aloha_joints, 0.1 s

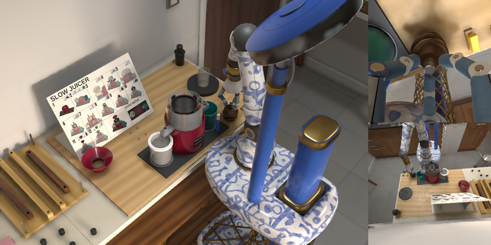R joints 3 17 -35 132 17 35 93, 331 -182 105, 0 0 -100, -80 -60 0, 31, tips 0 -24 147, 21 12 146, -21 12 147. Torso joints 589. Base. Camera -516 971 1433, 49 -50 -72, -71 -71 0
[0.049, 0.295, -0.602, 2.312, 0.299, 0.604, 1.625, 0.22, 0.000, -0.024, 0.147, 0.021, 0.012, 0.146, -0.021, 0.012, 0.147, 0.589, 0.000, 0.000, 0.000]

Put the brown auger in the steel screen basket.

[0.060, 0.309, -0.591, 2.318, 0.319, 0.584, 1.607, 0.22, 0.000, -0.024, 0.147, 0.021, 0.011, 0.147, -0.021, 0.012, 0.147, 0.589, 0.000, 0.000, 0.000]
